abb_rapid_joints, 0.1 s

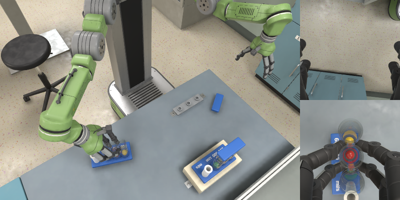R joints 45 31 39 26 78 -133 35, 540 -484 108, 21 45 -87, 91 -41 1, 12, tips 19 -12 145, 18 16 146, -18 14 146, -18 -13 146. L joints 6 9 50 53 126 143 123, 573 239 97, 3 -2 -100, -100 -7 -3, 126, tips 18 74 147, 18 -74 147, -18 -74 147, -18 74 147. Torso joints 705. Camera 863 -557 867, -45 33 -83, 59 81 0
T_ROB_R: MoveAbsJ [44.5,31.5,39.5,26.1,78.2,-133.3,34.6], vmax, fine, tool0;
T_ROB_R: g_MoveTo 11.6;
T_ROB_R: Set_thumb [18.8,-12.1,145.1];
T_ROB_R: Set_index [18.4,15.5,145.9];
T_ROB_R: Set_middle [-18.4,14.3,145.6];
T_ROB_R: Set_ring [-18.4,-13.4,145.6];
T_ROB_L: MoveAbsJ [5.8,9.0,50.0,52.9,125.8,142.5,122.8], vmax, fine, tool0;
T_ROB_L: g_MoveTo 126.1;
T_ROB_L: Set_thumb [18.4,74.0,146.6];
T_ROB_L: Set_index [18.4,-74.1,146.5];
T_ROB_L: Set_middle [-18.4,-74.1,146.5];
T_ROB_L: Set_ring [-18.4,74.1,146.5];
Set_torso [705.1];

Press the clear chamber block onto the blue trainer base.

T_ROB_R: MoveAbsJ [44.5,31.5,39.5,26.1,78.2,-133.3,34.7], vmax, fine, tool0;
T_ROB_R: g_MoveTo 0.0;
T_ROB_R: Set_thumb [18.8,-6.1,143.1];
T_ROB_R: Set_index [18.4,3.5,140.9];
T_ROB_R: Set_middle [-18.4,3.3,141.6];
T_ROB_R: Set_ring [-18.4,-1.4,140.6];
